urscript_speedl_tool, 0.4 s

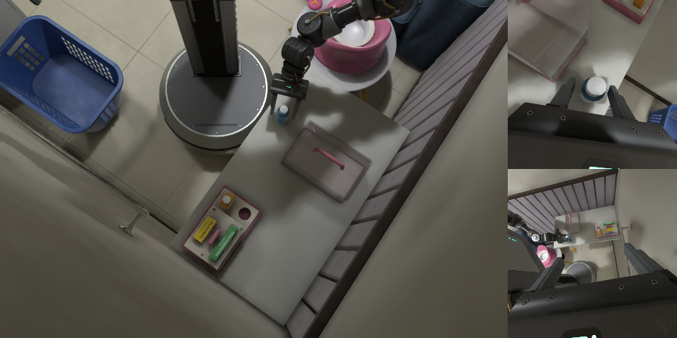R -420 739 386, 61 71 -36, -51 0 -86, 110. L 107 1377 423, -16 74 -65, -97 0 23, 60. Base. Camera 1445, 1 99 17, 100 -1 0

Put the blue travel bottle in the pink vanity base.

speedl(in_tool([0.000, 0.000, 0.000, 0.00, 0.00, 0.00]), a=5) # right
rq_move(0) # right
speedl(in_tool([0.001, 0.000, 0.005, 0.01, 0.00, 0.01]), a=5) # left
rq_move(116) # left
set_base([0.000, 0.000, 0.000])
